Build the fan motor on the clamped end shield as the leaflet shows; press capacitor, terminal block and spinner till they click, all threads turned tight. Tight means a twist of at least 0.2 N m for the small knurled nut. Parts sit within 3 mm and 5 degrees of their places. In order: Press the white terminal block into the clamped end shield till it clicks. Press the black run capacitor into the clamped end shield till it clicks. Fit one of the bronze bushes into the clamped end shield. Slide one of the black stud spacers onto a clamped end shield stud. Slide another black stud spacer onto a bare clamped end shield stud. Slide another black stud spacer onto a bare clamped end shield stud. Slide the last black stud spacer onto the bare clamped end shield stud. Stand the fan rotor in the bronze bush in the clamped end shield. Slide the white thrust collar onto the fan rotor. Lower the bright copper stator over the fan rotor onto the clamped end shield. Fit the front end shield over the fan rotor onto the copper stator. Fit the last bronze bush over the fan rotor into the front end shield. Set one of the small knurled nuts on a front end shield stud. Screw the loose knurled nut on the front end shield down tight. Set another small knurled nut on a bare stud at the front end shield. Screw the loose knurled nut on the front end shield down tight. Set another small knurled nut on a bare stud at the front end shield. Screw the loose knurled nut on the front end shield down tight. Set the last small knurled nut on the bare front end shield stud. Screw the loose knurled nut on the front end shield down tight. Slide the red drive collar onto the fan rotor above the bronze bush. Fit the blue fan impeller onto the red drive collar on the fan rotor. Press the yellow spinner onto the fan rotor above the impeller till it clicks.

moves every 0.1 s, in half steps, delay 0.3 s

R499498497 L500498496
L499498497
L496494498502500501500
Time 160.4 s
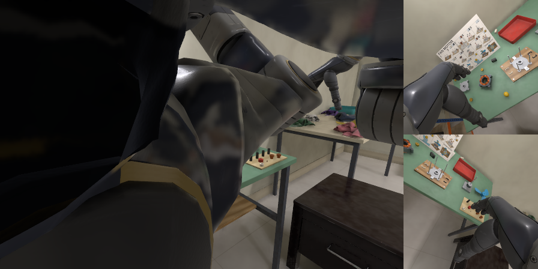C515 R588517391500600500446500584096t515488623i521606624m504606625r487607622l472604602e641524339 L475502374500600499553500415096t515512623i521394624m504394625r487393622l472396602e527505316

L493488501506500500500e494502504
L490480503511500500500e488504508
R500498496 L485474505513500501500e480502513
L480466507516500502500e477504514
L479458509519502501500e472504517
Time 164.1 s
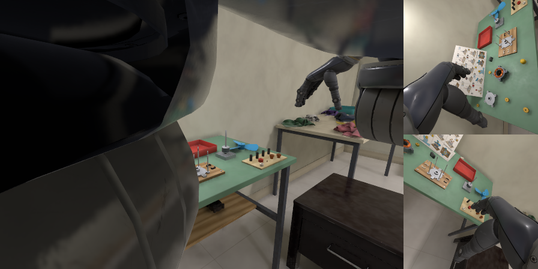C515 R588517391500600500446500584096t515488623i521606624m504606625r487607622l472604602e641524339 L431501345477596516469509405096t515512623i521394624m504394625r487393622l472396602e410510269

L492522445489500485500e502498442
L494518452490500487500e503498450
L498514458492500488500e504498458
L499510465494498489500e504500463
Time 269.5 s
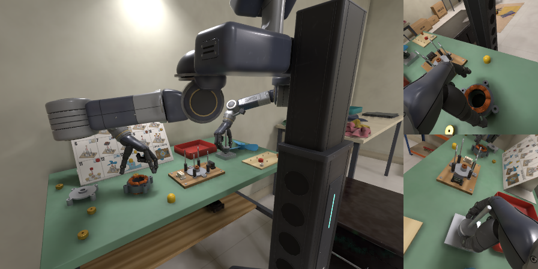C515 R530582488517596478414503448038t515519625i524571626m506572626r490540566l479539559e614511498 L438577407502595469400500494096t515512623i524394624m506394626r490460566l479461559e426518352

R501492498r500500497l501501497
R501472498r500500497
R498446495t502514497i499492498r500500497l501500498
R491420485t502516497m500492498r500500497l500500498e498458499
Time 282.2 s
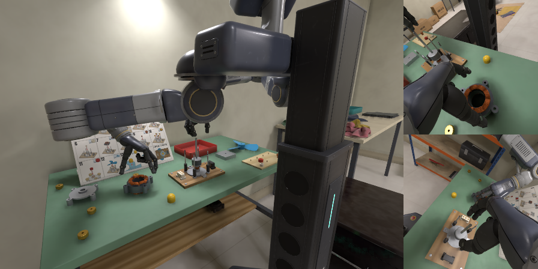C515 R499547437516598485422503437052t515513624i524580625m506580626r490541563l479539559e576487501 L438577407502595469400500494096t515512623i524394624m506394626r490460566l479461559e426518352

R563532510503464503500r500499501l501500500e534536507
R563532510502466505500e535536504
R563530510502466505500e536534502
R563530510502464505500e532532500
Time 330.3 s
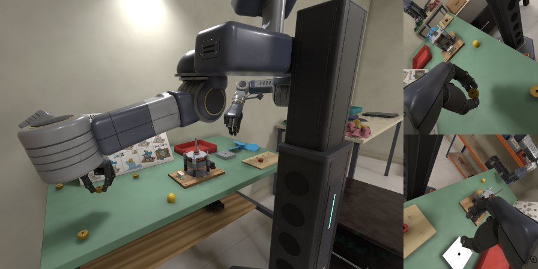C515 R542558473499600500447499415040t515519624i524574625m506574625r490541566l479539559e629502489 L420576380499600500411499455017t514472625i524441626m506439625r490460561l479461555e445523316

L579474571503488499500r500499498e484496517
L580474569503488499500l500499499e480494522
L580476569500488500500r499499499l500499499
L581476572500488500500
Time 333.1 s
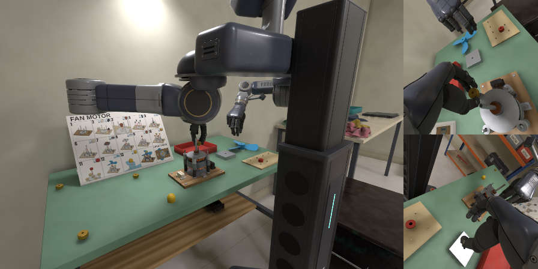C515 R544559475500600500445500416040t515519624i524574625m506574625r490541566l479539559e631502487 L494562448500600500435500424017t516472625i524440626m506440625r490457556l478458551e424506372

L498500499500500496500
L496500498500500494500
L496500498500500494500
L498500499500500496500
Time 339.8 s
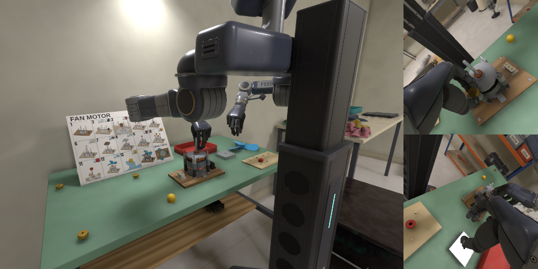C515 R544559475500600500445500416040t515519624i524574625m506574625r490541566l479539559e631502487 L494568448499600493456506590016t515470624i525439627m506440624r490457556l478458551e444521417

L498488495514394503500t501503500i499497500m500497500
L500492494513388505500t500502500
L502496496512388507500t500499500i500498500r500500501l500500501
L505496498510390508500i500497499m500499500r500501502e466484408
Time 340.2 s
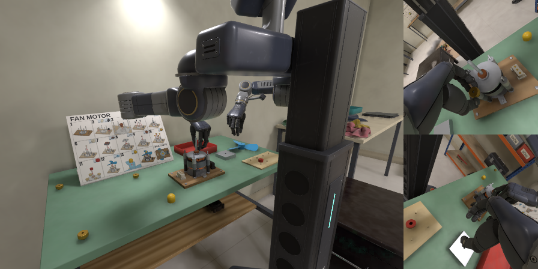C515 R544559475500600500445500416040t515519624i524574625m506574625r490541566l479539559e631502487 L494567449499600497429501571021t515473624i525436627m506438625r490457556l478458551e437516409

L504496500508394507500i499498499m500498500r500502506l501502505
L503498499504400506500i499500499r500501504l500501503
L503498499503406503500m501499500l501503504e493444465
L502498501501414503500r500500502l501502503
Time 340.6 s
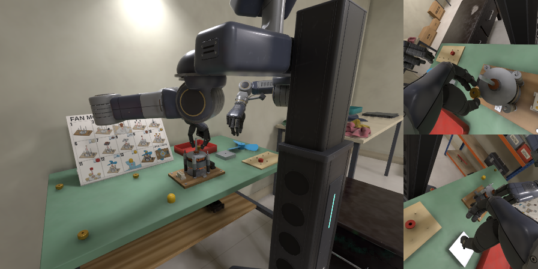C515 R544559475500600500445500416040t515519624i524574625m506574625r490541566l479539559e631502487 L494566448492600502400492495024t516474624i525433626m506435625r490458557l478458552e427516388

L501498498500418500500t500499500l501501503e503462499
L500498500501418498500r500500502
L500498500503418499500r500500502
L500500500500416500500r500500502l500499501
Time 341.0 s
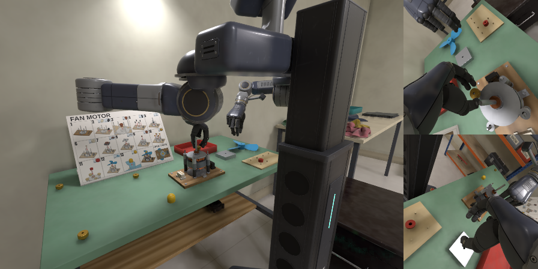C515 R544559475500600500445500416040t515519624i524574625m506574625r490541566l479539559e631502487 L494566449488599496428489431025t515473624i524433626m506434625r490459562l479462557e425504380

L498500499500410500500
L498498499500406500500r500501501
L498498499500398500500e541500596
L498500499500392500500
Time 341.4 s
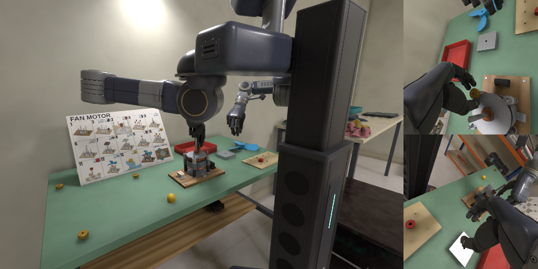C515 R544559475500600500445500416040t515519624i524574625m506574625r490541566l479539559e631502488 L494566449493599490482489402025t515473624i524433626m507434625r490459564l479461559e427501386

L496506498499390502500e558498597
L498512495497394501500e565458580
L498510495497430501500e546454547
L499502497499474502500
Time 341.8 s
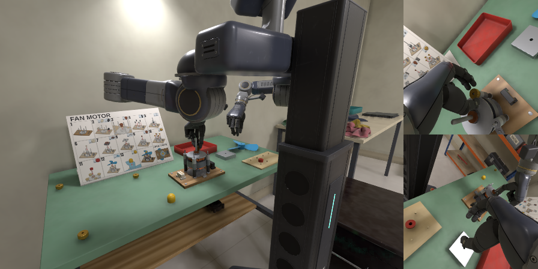C515 R544559475500600500445500416040t515519624i524574625m506574625r490541566l479539559e631502488 L494566449502599489554489417024t515473624i524433626m507434625r490460565l479461559e435502405

hold
hold
hold
hold
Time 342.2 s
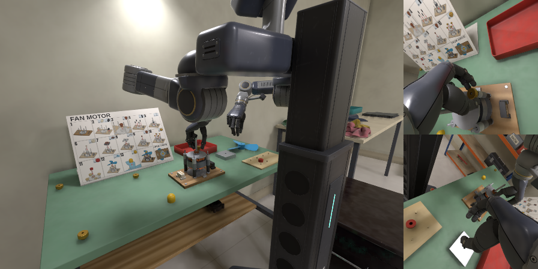C515 R544559475500600500445500416040t515519624i524574625m506574625r490541566l479539559e631502487 L494568449507599491588490454024t515473624i524433626m507434625r490460565l479461559e444495415

L502500496500502500500i500505500m500504501r500500501
L500498496500504500500
L499498497500506500500i500506500m500505500
L501500498500506500500i500506500m500500499
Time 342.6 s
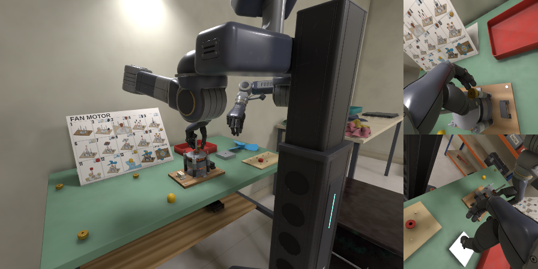C515 R544559475500600500445500416040t515519624i524574625m506574625r490541566l479539559e631502487 L494568449507599490588490454025t515473625i524433626m507434625r490460565l479461559e444495416

L501500498500506500500i500504500
L502500496501512498500t500492498i499503498m499505498r500500499
L503500497501550498500t501486496i499505497m499509497r500500497l500500497e475490466
L503498497500594500500m500508498l501500497
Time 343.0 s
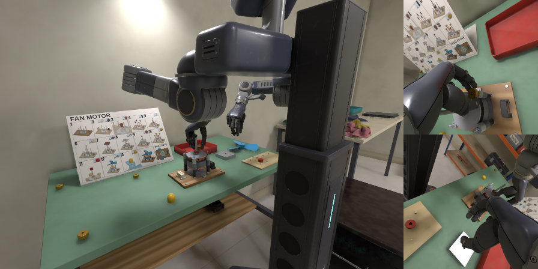C515 R544559475500600500445500416040t515519624i524574625m506574625r490541566l479539559e631502487 L494568449506599490587490451020t515473625i524439626m507437626r490460566l479461559e444495415

L503498497500612500500t500487497i499505499m500508498r500500497e447486412
L503498497500614500500t499486496i499506498m500508497r500500497l501499498
L503498497502604501500t499484496i498507498m500509497r500500497l500500498e459494405
L503498497503592499500t499483495m500510496r500500497l500500498e474484420
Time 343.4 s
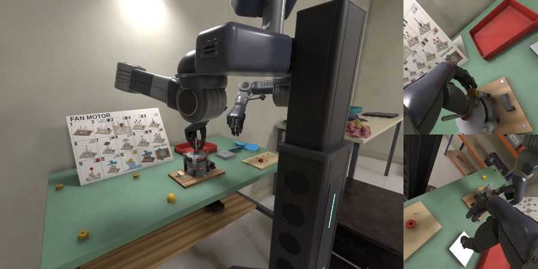C515 R544559475500600500445500416040t515519624i524574625m506574625r490541566l479539559e631502487 L494568449503599488562489422016t516471624i524441625m506438625r490460564l479461557e438494408

L502498496501584498500t499481494i498508497r500500497l500500498e485478436
L501498498501578498500i499508497l500499498
L501498498501574498500r500499498l500499498
L501498498500572500500
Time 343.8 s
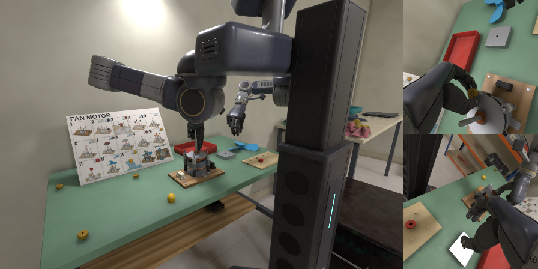C515 R544559475500600500445500416040t515519624i524574625m506574625r490541566l479539559e631502487 L494568449493599490489489401016t517470624i523441625m506438625r490460560l479460554e430491389

L501498498500572500500e483570489
L500498500500574500500t498482494r499499499l500499499
L500498500498578499500
L501498498498590499500
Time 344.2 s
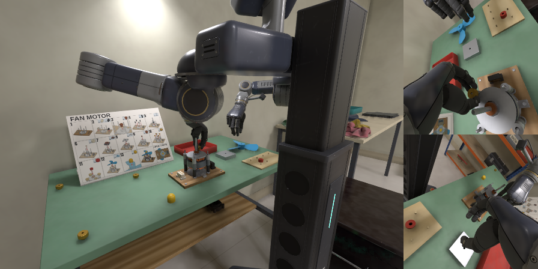C515 R544559475500600500445500416040t515519624i524574625m506574625r490541566l479539559e631502487 L494568448488599495437489423016t517470624i524441625m507438625r490460558l479459552e428492381

L499498497500602500500t497482494r500499499
L499498497500612500500e520534568
L498498499497616501500
L500498500497616501500e537506589
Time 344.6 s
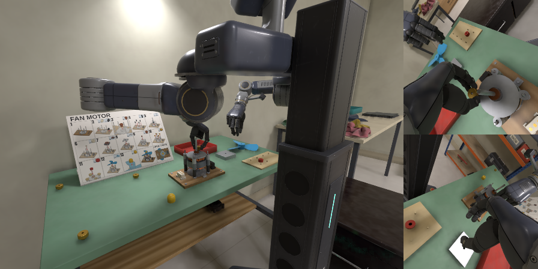C515 R544559475500600500445500416040t515519624i524574625m506574625r490541566l479539559e631502488 L494568448488599502404489474016t518470624i524441625m507439625r490459557l478458551e426507384

L500498500498612499500t496482494r500499499e542492584
L500498500498574499500
L502498501499528502500
hold
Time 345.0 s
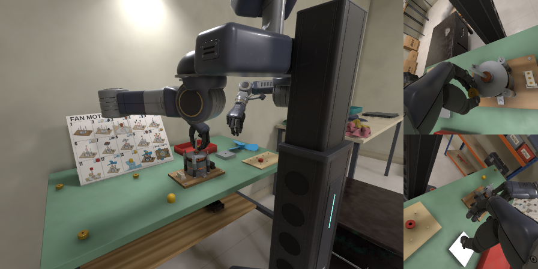C515 R544558475500600500445500416040t515519624i524574625m506574625r490541566l479539559e631502487 L494568448494599511417489555016t518470624i524440625m507438625r490458556l478458551e432513400

hold
L504498502500496500500t497490497i499504499m500506498
L504496502500488500500t500499500i500501500m500501500
L504492500499452502500t500501500i500499500m500499500
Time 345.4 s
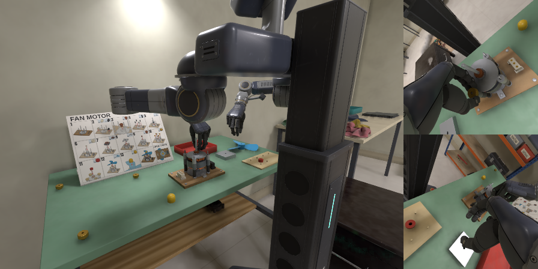C515 R544559475500600500445500416040t515519624i524574625m506574625r490541566l479539559e631502487 L494568448498599512440489579016t517470624i524440625m507438625r490457556l478458551e435512406

L506486500499416502500t500503500i500498500m500498500e472494447
L504488500498398499500i499498499m500498499e469492433
L503494499501396498500e471492428
L503500499501396498500e474484427
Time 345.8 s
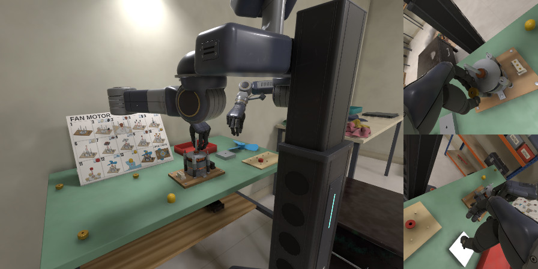C515 R544559475500600500445500416040t515519624i524574625m506574625r490541566l479539559e631502487 L494567448496599512428489568019t518471624i525438626m507436626r490457556l478458551e434512403

L501500498501396498500
L500500500501402498500e492456451
L502500501500410500500t500499500i500498500m500499500r500501501l500501501e498424467
L503498499500416500500e509414484
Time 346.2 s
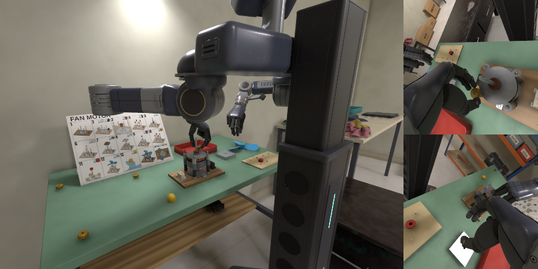C515 R544559475500600500445500416040t515519624i524574625m506574625r490541566l479539559e631502487 L494566449489599505401489498023t517473624i524436625m507434625r490457556l478458551e427509388

L503498499501422498500e510438496
L501500498501426498500e510472508
L500500500501424498500
L497498501500422500500
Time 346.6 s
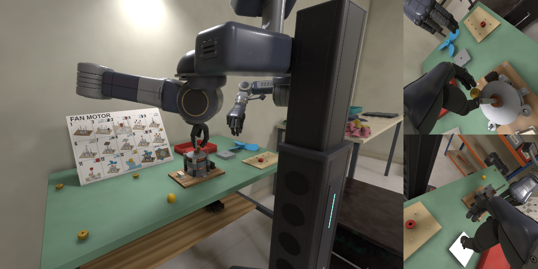C515 R544559475500600500445500416040t515519624i524574625m506574625r490541566l479539559e631502487 L494566449488599497425488434024t517473624i524435625m507434625r490458557l478459552e427494381

L500498500500420500500t500499500
L500500500500412500500e522496567
L497500501500404500500t499500500r500500503l501501502
L496498500500398500500i500500501r500501504l501502503e543500591
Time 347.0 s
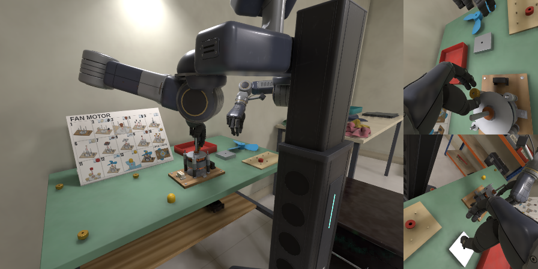C515 R544559475500600500445500416040t515519624i524574625m506574625r490541566l479539559e631502488 L494566449492599491473489404024t517473624i524434625m507433625r490458557l478459552e429489385

L496500498500396500500t499500500
L497506497499394502500t499500500l500500502e553514588
L498512495497402501500r500500502
L500508496497438501500l500500501
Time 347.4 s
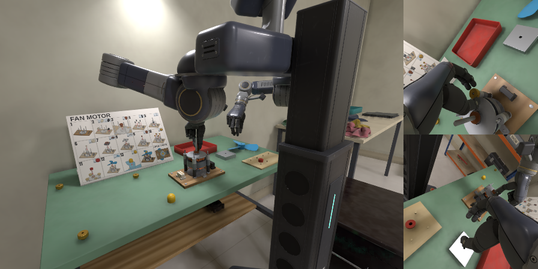C515 R544559475500600500445500416040t515519624i524574625m506574625r490541566l479539559e631502487 L494566449500599488541489410024t516473624i524434625m507433625r490459559l479460554e436489401

Ll500500501
hold
hold
L499500497
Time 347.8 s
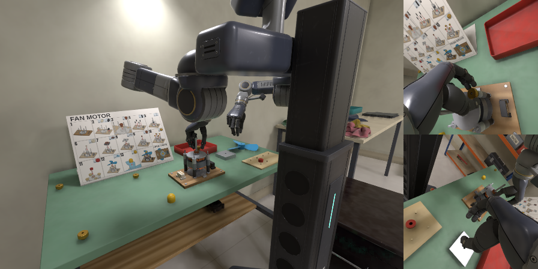C515 R544559475500600500445500416040t515519624i524574625m506574625r490541566l479539559e631502487 L494568449507599490588489453024t515473624i524434626m507433625r490459562l478461556e444493415

hold
L499500497
hold
L499500497
hold
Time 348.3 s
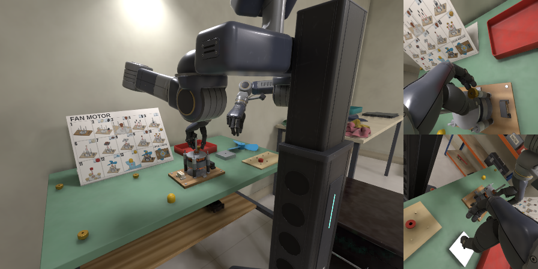C515 R544559475500600500445500416040t515519624i524574625m506574625r490541566l479539559e631502487 L494568449507599490588489455024t515473624i524434626m507433625r490459562l478461556e445493415

L499500497t501499500
hold
Lt499500500i500506500m499505500r500500504l501500503
L499500497500502500500t499500500
L499500497500506500500i500506500m500505500
L501500498502506501500i500502500m500505500e499492497
L502498496502506501500i500501499m500503500
L502498496500506500500t500491498i499505498m500503498r500500499
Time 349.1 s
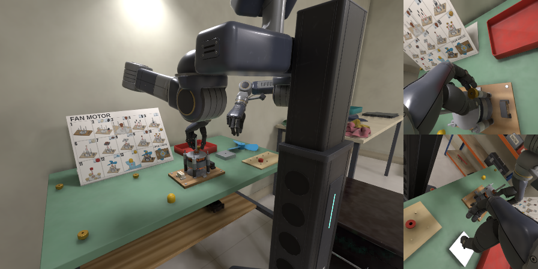C515 R544559475500600500445500416040t515519624i524574625m506574625r490541566l479539559e631502487 L494568449507599490588489454021t515474625i524438626m506437625r490459565l479461559e444493415

L501500498500530500500t501485496i498509497m500506497r500500497l500500497
L503500499500574500500t501485496e466488452
L503498497500604500500m500506497r500500497l501500497e450480421
L503498497501614498500t501485496m500507497r500500497l501499498
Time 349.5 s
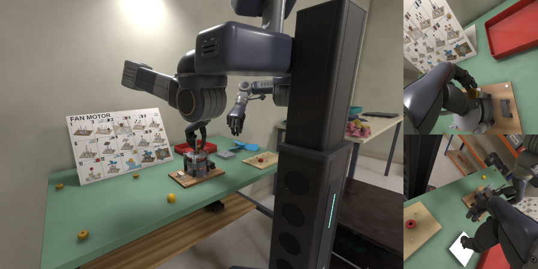C515 R544559475500600500445500416040t515519624i524574625m506574625r490541566l479539559e631502487 L493568449506599490586490450019t515473624i524439626m506439626r490459566l479461559e444492415

L503498497500610500500t501484495i499509497l501499498e451494402
L503498497502598501500t501482494i498510496m499508496r500500497l500500498
L503498497501588498500t501481494i498511496m499509496l500500498e477494428
L502498496501580498500r500500497l500500498e481506440
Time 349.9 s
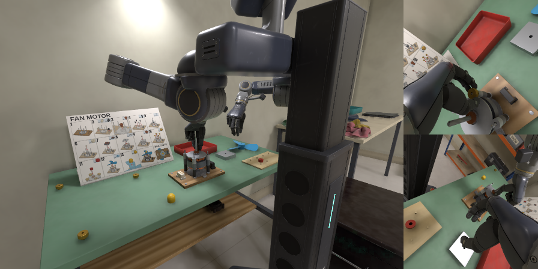C515 R544559475500600500445500416040t515519624i524574625m506574625r490541566l479539559e631502487 L494568449499599487534489407017t516472624i524440625m506439625r490459562l479460556e435490400

L502498496501576498500l500499498
L502498496501572498500
L501498498500572500500t500482494r499499498l500499499
L501498498502574501500
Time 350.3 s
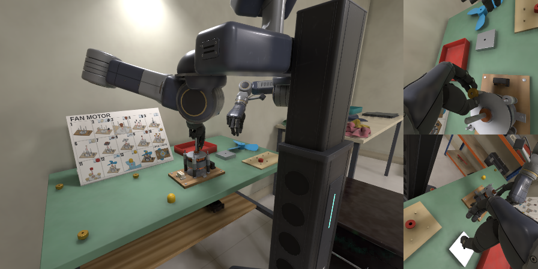C515 R544559475500600500445500416040t515519624i524574625m506574625r490541566l479539559e631502487 L494568449491599491467489406016t516471624i524441625m506440625r490459559l479460553e429489385

L499498497502576501500
L499498497500584500500t499481494m500507497r500498499l500499499
Re497498501 L499498497499598502500e505556545
L499498497499608502500
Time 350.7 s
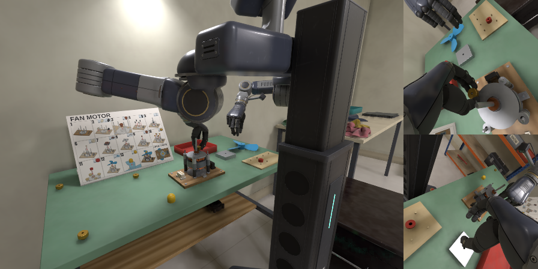C515 R544559475500600500445500416040t515519624i524574625m506574625r490541566l479539559e631502487 L494568449488599497423489438016t516471624i524441625m506440625r490459557l478459552e427497381

L499498497499614502500e523526576
L496498498500618500500
L496498498499618502500e539502585
L498498499499594502500t498483494m500508496
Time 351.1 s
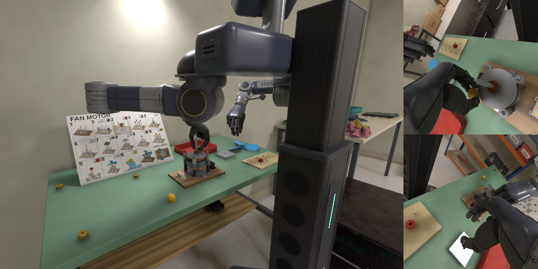C515 R544559475500600500445500416040t515519624i524574625m506574625r490541566l479539559e631502487 L494568448490599506401489503016t516471624i524440625m506440625r490457556l478458551e427509389

L500498500499550502500
hold
hold
hold
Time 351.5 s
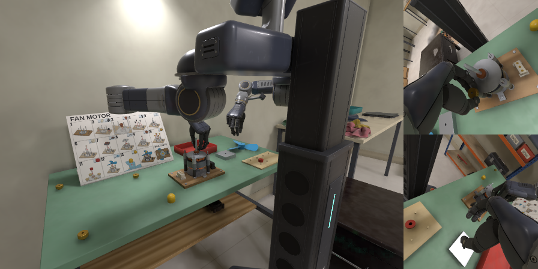C515 R544559475500600500445500416040t515519624i524574625m506574625r490541566l479539559e631501487 L494568448498599511434490574016t516470624i524440626m506440625r490457556l478458551e434511405

L502498501501498503500t499490497i499507498m500505498
L502496501501488503500t500499500i500501500m500501500
L502490501501452503500t500501500i500499500m500499500e483494472
L502486501501416503500t500502500i499498500m500497500e472490447
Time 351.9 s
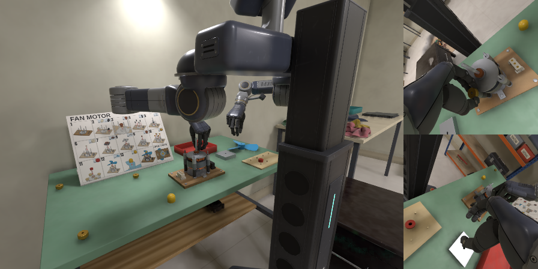C515 R544559475500600500445500416040t515519624i524574625m506574625r490541566l479539559e631502487 L494568448499599511439490579016t516470624i524440626m506439625r490457556l478458551e435511406

L502490501500398500500t500503500i499498500e466490430
L501496498500396500500i499499499e468488424
L501500498500396500500t500501500m500499500e477474430
L501500498500398500500t500498500
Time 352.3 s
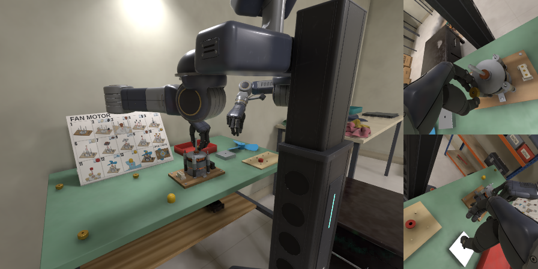C515 R544559475500600500445500416040t515519624i524574625m506574625r490541566l479539559e631502487 L494567448494599510416489553020t516472624i525437626m506438625r490457556l478458551e432510400

L500500500500402500500t500498500m500499500e491452449
L502500501503408499500i500498500m500498500r500501502l500501501e503426467
L503500499503416499500l501503503
L501498498500422500500i500498500e508460497
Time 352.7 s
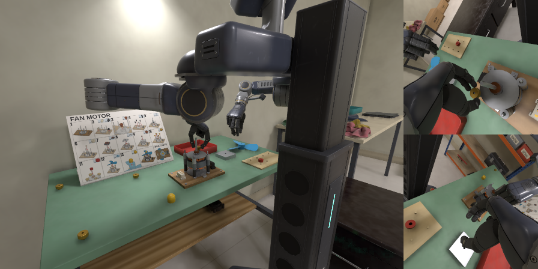C515 R544559475500600500445500416040t515519624i524574625m506574625r490541566l479539559e631502487 L494566449488599502403489478023t516474624i524436625m506436625r490457556l478458551e427505385

L500498500500426500500r500500502e501500507
L500498500501426498500t499500500l500500502
L498500499501424498500r500500502
L498500499500420500500r500500502
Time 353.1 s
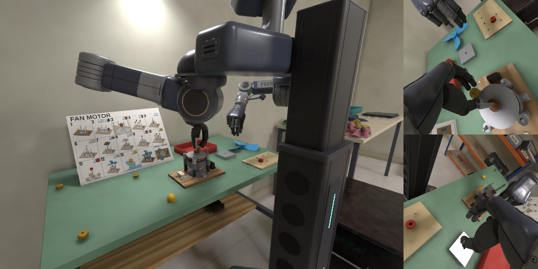C515 R544559475500600500445500416040t515519624i524574625m506574625r490541566l479539559e631502487 L494566449488599495436489424024t516473624i524434625m506434625r490458558l479460553e428491381

L500500500500412500500l500500501e523494570
L497500501500404500500r500501503l500500502
L496500500499398502500r500502503l501501502e543500595
L496500498499396502500r500501503l501500502
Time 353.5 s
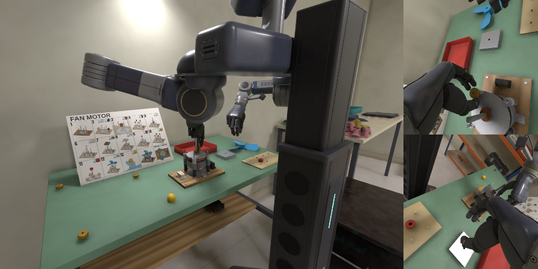C515 R544559475500600500445500416040t515519624i524574625m506574625r490541566l479539559e631502487 L494566449494599490488489401024t515473624i524433625m506434625r490458560l478460555e429491387

L499504497499394502500e553512588
L499510497500402500500l500500501
L498508495497438501500l500500501
L498504495497478501500t501498500
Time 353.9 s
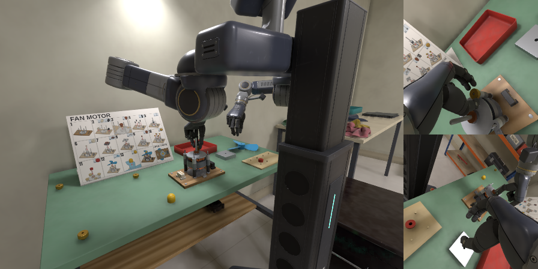C515 R544559475500600500445500416040t515519624i524574625m506574625r490541566l479539559e631502487 L493566449502599489558489419025t515474624i524433625m506434625r490460564l479461557e438491406

hold
hold
hold
Lt500498500
